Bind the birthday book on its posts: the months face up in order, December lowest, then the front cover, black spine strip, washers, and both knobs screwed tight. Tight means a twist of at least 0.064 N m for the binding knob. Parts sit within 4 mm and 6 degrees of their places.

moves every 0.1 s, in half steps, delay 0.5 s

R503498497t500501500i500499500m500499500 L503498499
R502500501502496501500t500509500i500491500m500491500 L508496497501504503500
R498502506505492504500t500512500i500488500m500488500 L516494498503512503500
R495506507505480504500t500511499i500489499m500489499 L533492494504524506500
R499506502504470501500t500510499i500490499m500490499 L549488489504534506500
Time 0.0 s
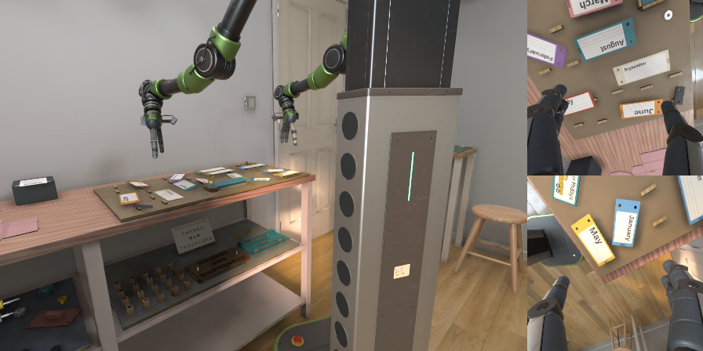C513 R529530572500600500473500596126t500425646i512574647m488574647e574447523 L395530501500600500527500404126t500575645i512426647m488426647e461456471

R503506497500460500500t500511500i500489500m500489500 L569484484502540505500
R507504492499456497500t500512500i500488500m500488500 L583480481500544504500
R508504490497454497500t500512500i500488500m500488500 L596480475497546501500
R508504490497454497500t500512500i500488500m500488500 L603478472496546500500
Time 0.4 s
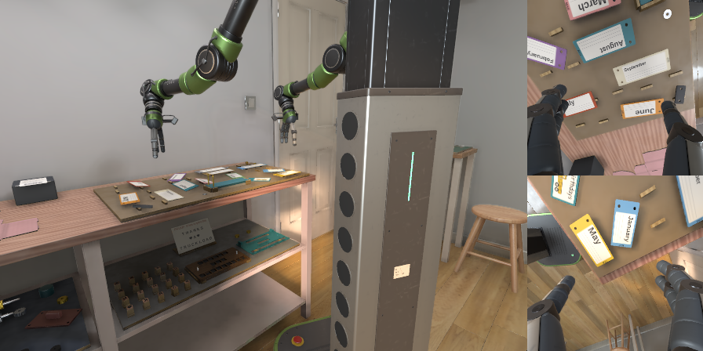C513 R528530573499600501470498595111t500435646i512563647m488563647e574447523 L396529501499600501523501403126t500575645i512426647m488426647e463457470

R507506494498454499500t500512500i500488500m500488500 L611478469496546499500
R506506496500452500500t500512500i500489500m500489500 L616476466495546496500
R504506495500452500500t500510499 L619476465496546494500
R504506495500452500500t500503500i500497500m500497500 L615478466495546496500
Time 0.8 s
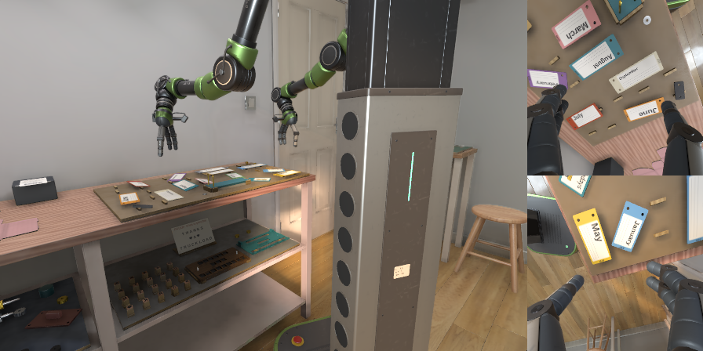C513 R528532572499600501445499584080t500451645i512548647m488548647e570444524 L409526498496600503496503400126t500575645i512426647m488426647e481469461

R503508497500454500500t500509499i500493499m500493499 L607480469497546497500
R503508497500454500500t500519495i500485497m500485497 L597480472499544497500
R503508499503454499500t500499500i500500501m500500501 L584482477501538498500
R503506497503456499500i500505501m500505501 L565486483500530500500
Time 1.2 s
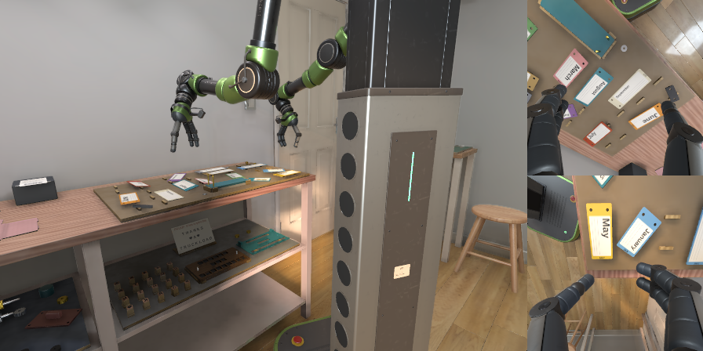C513 R529533572500600500424500565053t500465645i512535647m488535647e568442524 L429523493498600501468500405126t500575645i512426647m488426647e498474450

R503504497502440501500 L544492487500520500500
R503504497500416500500t500495501
R503500499500394500500 L510498497
R503500499500382500500
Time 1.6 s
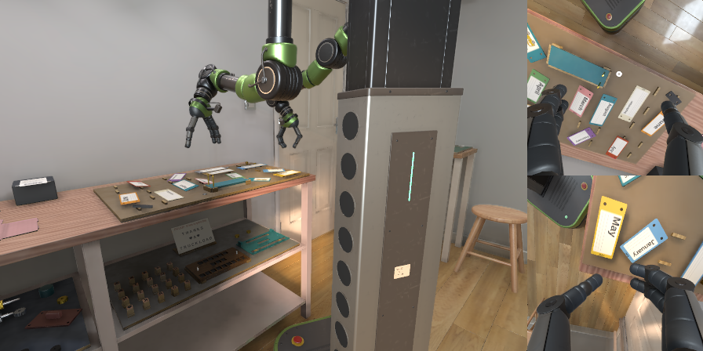C513 R529535572500600499409500541032t500477643i512526645m488526645e566443522 L446519487500600500444500417126t500575645i512426647m488426647e512475437

R503498497502378501500 L503498499
R503498497502378501500
R506498496503378499500
R505498498503378499500
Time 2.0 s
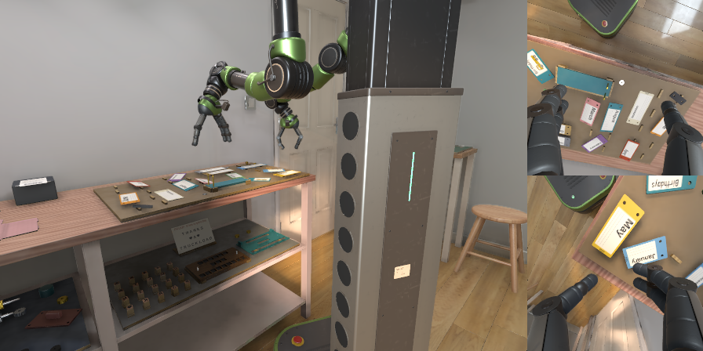C513 R529536572500600500400500505049t500466645i512533647m488533647e568448517 L451518486500600500437500422126t500575645i512426647m488426647e515475432

R505498498502378501500
R503498499500378500500
R503498499500378500500
R504500500502378501500
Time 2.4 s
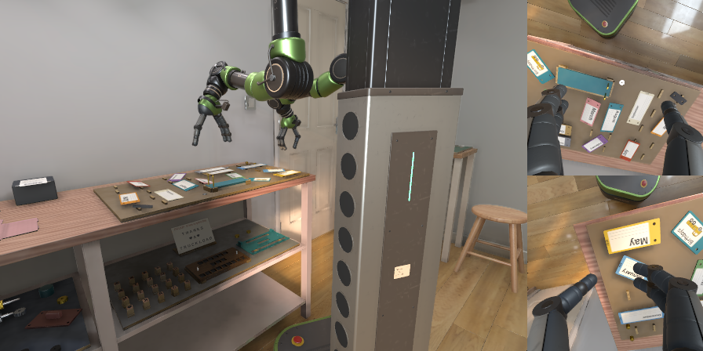C513 R528536572499600499422499438050t500466645i512533647m488533647e576459505 L451518486500600500437500422126t500575645i512426647m488426647e515475432

R504508500504398501500
R504524501504426501500
R502532501502454501500
R502532501501470503500
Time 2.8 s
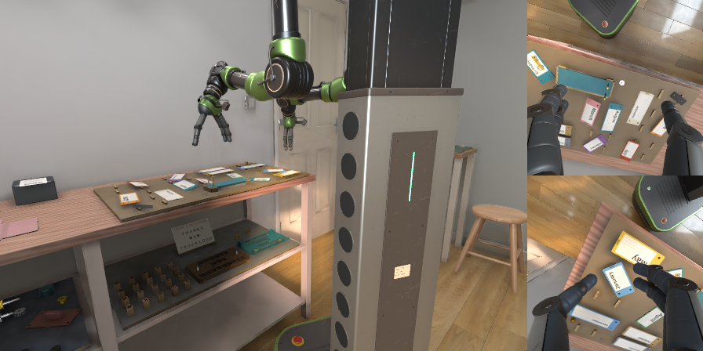C513 R529536571500600499484499401050t500466645i512533647m488533647e587467496 L451518486500600500437500422126t500575645i512426647m488426647e515475432

R503522499501482503500
hold
R503502499500496500500
hold
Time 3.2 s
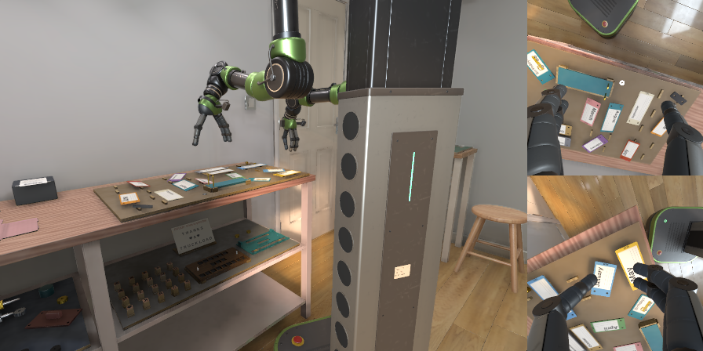C513 R529539572500600500543500409050t500466645i512533647m488533647e594470493 L451518486500600500437500422126t500575645i512426647m488426647e515475432

hold
hold
hold
hold
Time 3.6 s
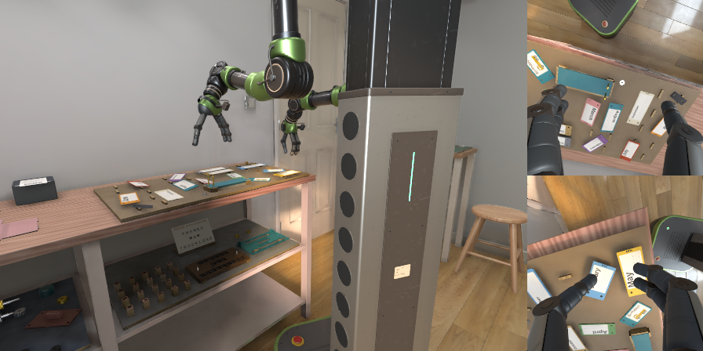C513 R529542572500600500550501413050t500466645i512533647m488533647e595470493 L451518486500600500437500422126t500575645i512426647m488426647e515475432

R503498497 L503498497
hold
hold
R501498496 L503498499
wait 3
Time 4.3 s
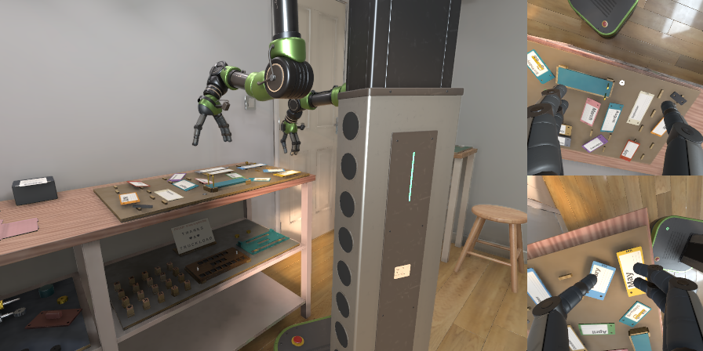C513 R529542572500600500550500413050t500466645i512533647m488533647e595470493 L451518486500600500437500422126t500575645i512426647m488426647e515475432

B500499503
B500497508
R503498499 B499495514
B499494520
B499492526
B499490531
B499488536
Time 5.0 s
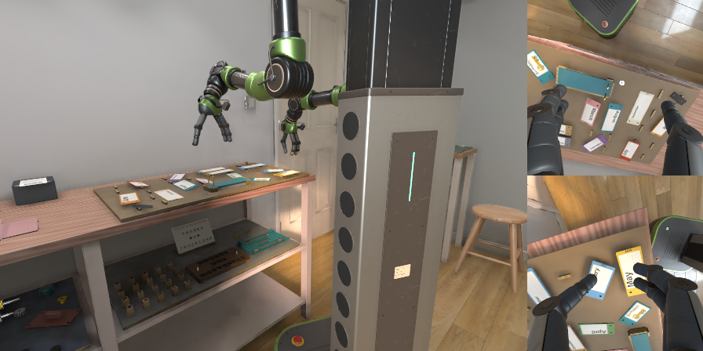C513 R528542571500600500551500414050t500466645i512533647m488533647e595470493 L451518485500600500438500422126t500575645i512426647m488426647e516475432

B499486541
B499485546
B498484550
B498482555
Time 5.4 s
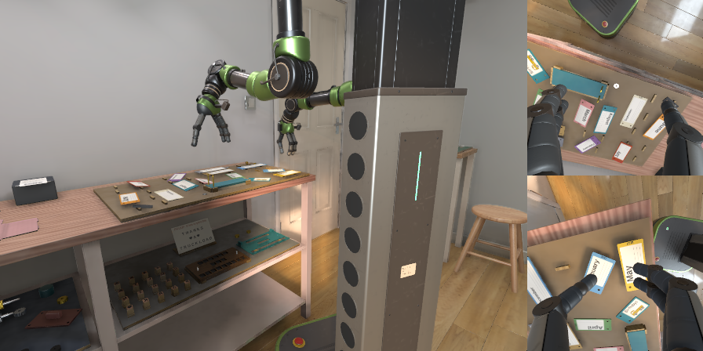C513 R523542569500600500555500417050t500466645i512533647m488533647e594470495 L451518479500600500442500418126t500575645i512426647m488426647e518475429

B498480559
B499479563
B499478567
B498477571
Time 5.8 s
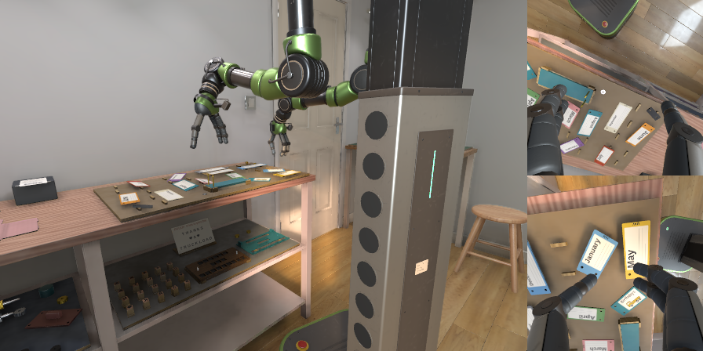C513 R512542563500600500566500425050t500466645i512533647m488533647e592470500 L453518464500600500454500411126t500575645i512426647m488426647e527475423

B498476574
B498475576
B499474579
B498473581
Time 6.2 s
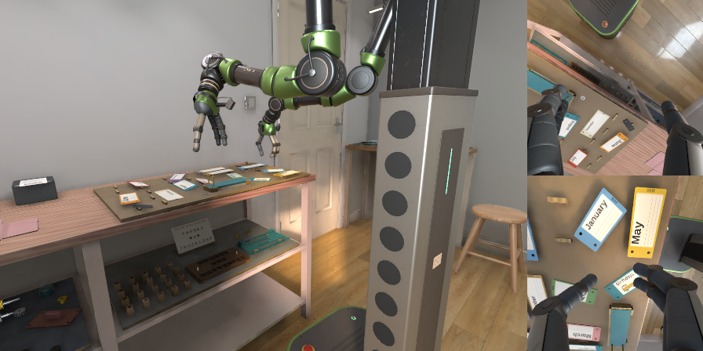C513 R498542553500600500579500439050t500466645i512533647m488533647e588470505 L458518444500600500471500404126t500575645i512426647m488426647e539475418

B498473583
B498473584
B499472585
B499471586
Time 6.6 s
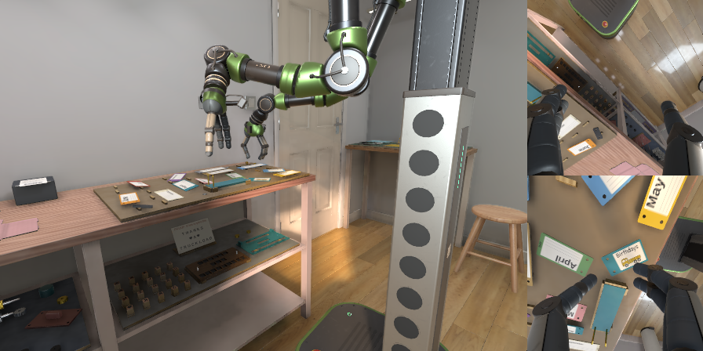C513 R483542537500600500591500458050t500466645i512533647m488533647e582470511 L469518422500600500493500400126t500575645i512426647m488426647e554475414

B498472586
B498472586
B499472585
B499472585
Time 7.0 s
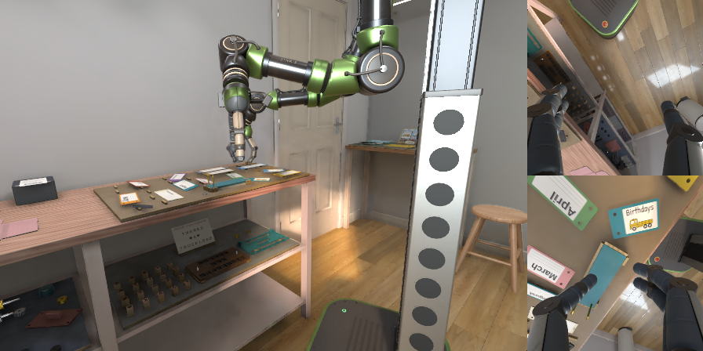C513 R473542518500600500598500479050t500466645i512533647m488533647e576470514 L485518403500600500516500401126t500575645i512426647m488426647e567475414

B498473584
B498473582
B498473580
B499474578
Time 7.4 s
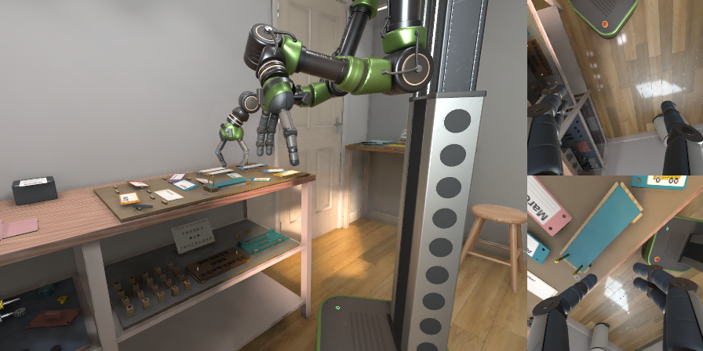C513 R467542491500600500600500508050t500466645i512533647m488533647e565470517 L511518385500600500543500410126t500575645i512426647m488426647e588475420

B499476576
B499477572
B498477569
B498478566
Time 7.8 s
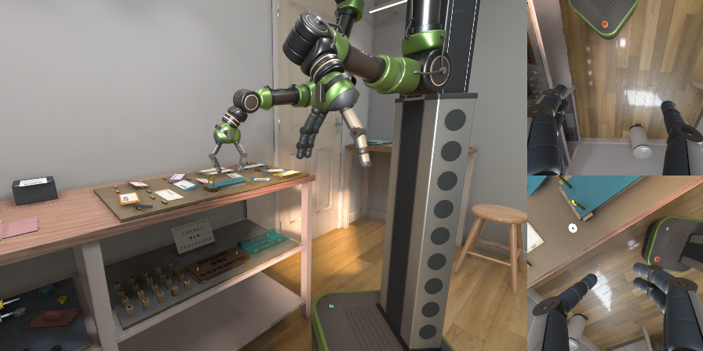C513 R467542467500600500595500533050t500466645i512533647m488533647e556470517 L537518375500600500565500424126t500575645i512426647m488426647e603475429

B498480562
B498481557
B498483553
B499484549
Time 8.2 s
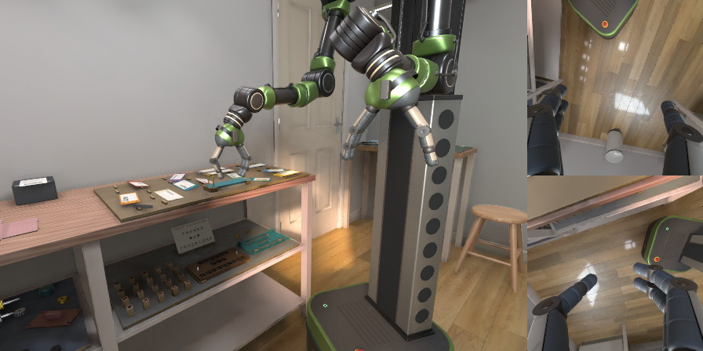C513 R472542449500600500586500551050t500466645i512533647m488533647e550470515 L558518373500600500579500438126t500575645i512426647m488426647e611475436

B499486544
B499487539
B499489534
B499490529
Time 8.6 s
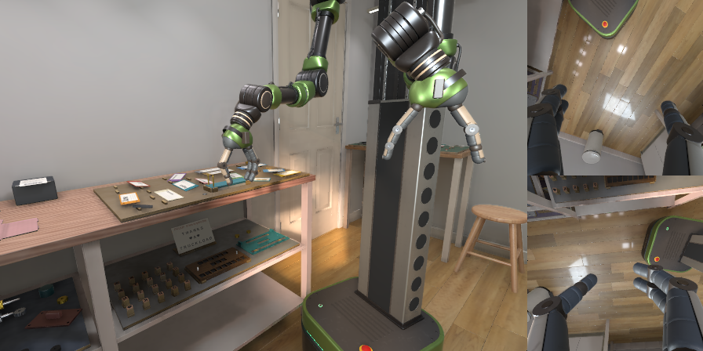C513 R481542431500600500574500568050t500466645i512533647m488533647e543470512 L581518374500600500590500456126t500575645i512426647m488426647e621475449

B499492523
B499494517
B499497512
B500498506
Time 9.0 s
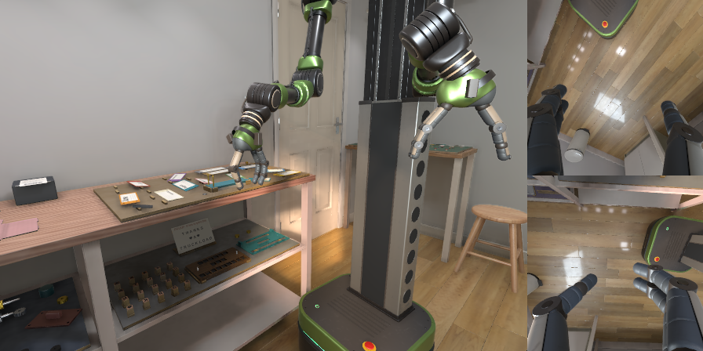C513 R488542421500600500564500577050t500466645i512533647m488533647e539470510 L595518378500600500595500468126t500575645i512426647m488426647e624475456

hold
hold
hold
hold
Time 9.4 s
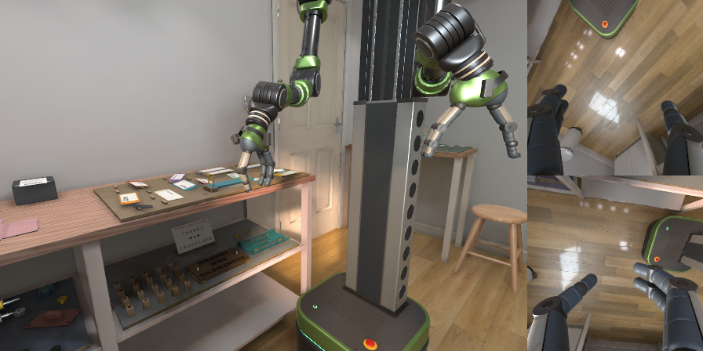C513 R492542417500600500559500581050t500466645i512533647m488533647e538470509 L601518380500600500597500474126t500575645i512426647m488426647e626475460

hold
R498500527500506500500
R494502554500514500500
R490506586500524500500
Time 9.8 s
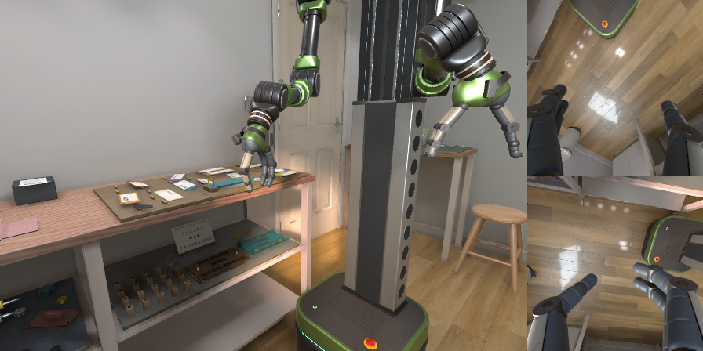C513 R493542416500600500559500581050t500466645i512533647m488533647e538470509 L602518380500600500597500475126t500575645i512426647m488426647e625475460

R487506609500530500500
R487508626500536500500
R484508633500538500500
R485510636500538500500
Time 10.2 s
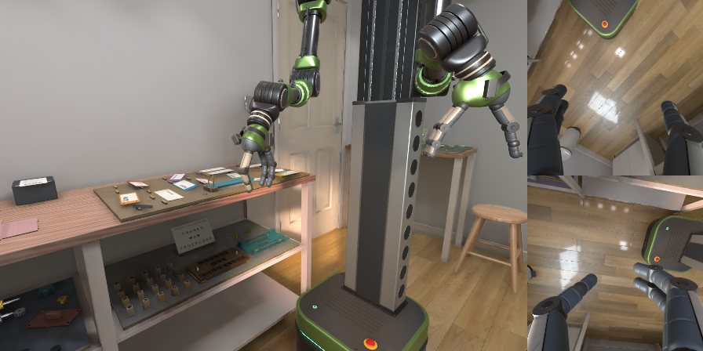C513 R492542418500600500560500580050t500466645i512533647m488533647e539471511 L602518380500600500597500474126t500575645i512426647m488426647e625475460

R486510634500538500500
R486510634502538501500
R484508633502538501500
R486508634502538501500
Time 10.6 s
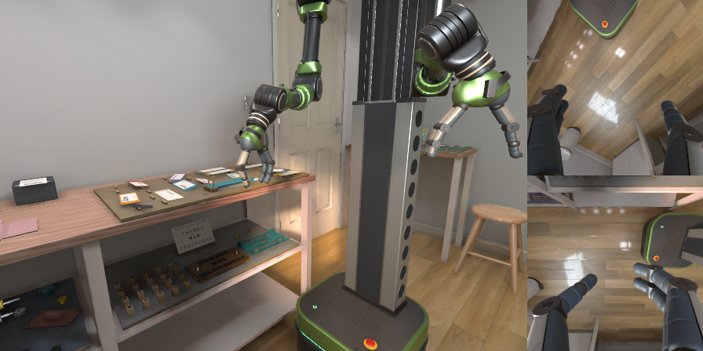C513 R490543434500600499572500570050t500466645i512533647m488533647e543474522 L602518380500600500597500474126t500575645i512426647m488426647e625475460

R484508633502538501500
R482508633500538500500
R473504627499538502500
R453490615498538506500
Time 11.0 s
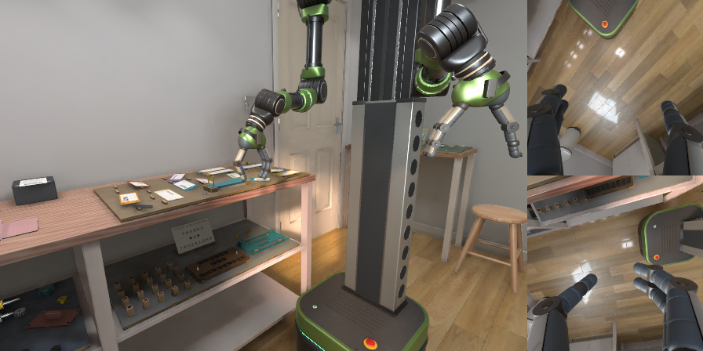C513 R488545457500600499586500551050t500466645i512533647m488533647e551476538 L602518381500600500597500475126t500575645i512426647m488426647e625475460

R432478602496538511500
R420472600495536513500
R422476605496534511500
R432484613498534510500
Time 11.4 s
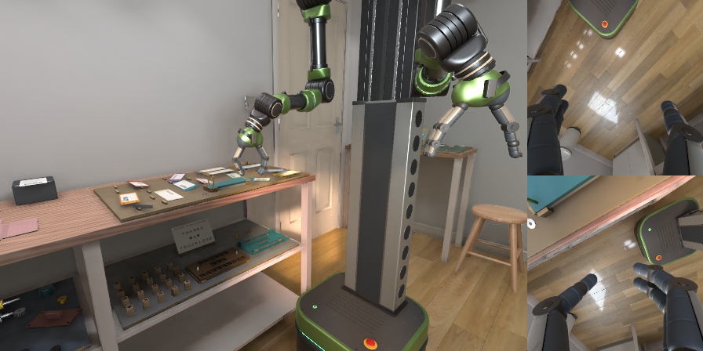C513 R485546480500600499595500530050t500466645i512533647m488533647e560474547 L602518381500600500597500474126t500575645i512426647m488426647e625475460

R443490622499532508500
R458496628502532505500
R472502631503530503500
R485508632504530501500
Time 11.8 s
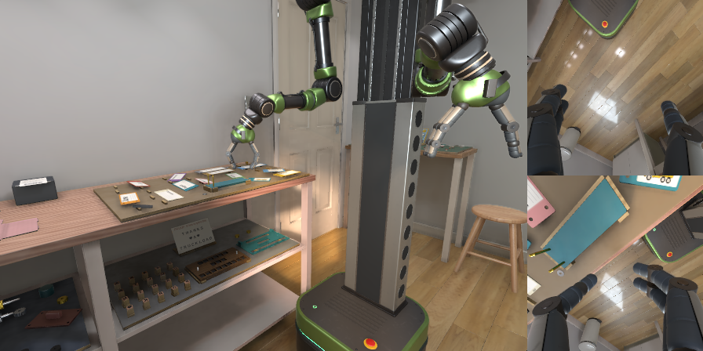C513 R475544499496600496600505508050t500466645i512533647m488533647e567473547 L602518381500600500597500474126t500575645i512426647m488426647e625475460

R497514634503530499500
R513520632504530495500
R525526628503530493500
R540532623502530490500
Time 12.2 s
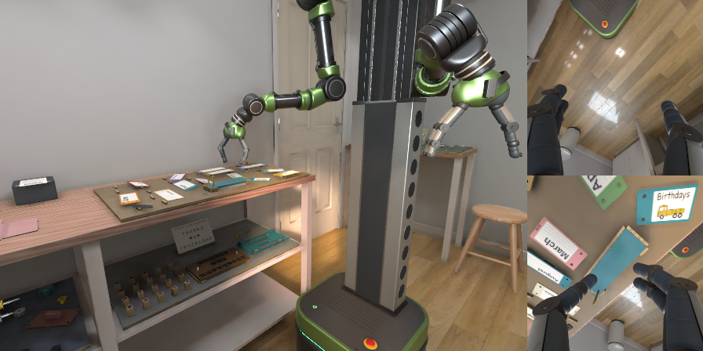C513 R465542520491599496599509488050t500466645i512533647m488533647e570473542 L602518381500600500597500474126t500575645i512426647m488426647e625475460

R550538619500532489500
R550538614500534489500
R543536614499534491500
R521528620500536494500
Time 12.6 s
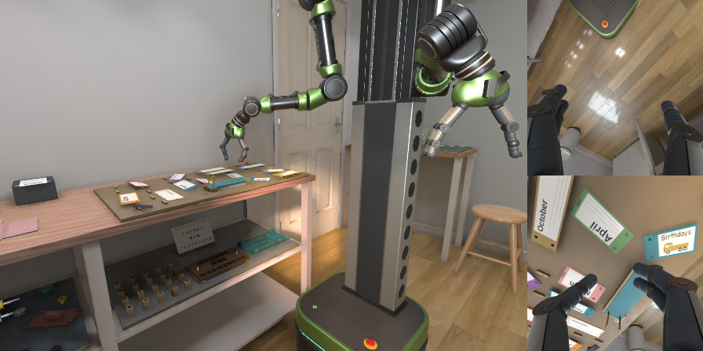C513 R464544545492600499594508468050t500466645i512533647m488533647e570473535 L602518381500600500597500474126t500575645i512426647m488426647e625475460

R501518627501536496500
R488512629501536498500
R485508625503534499500
R487506604503528499500
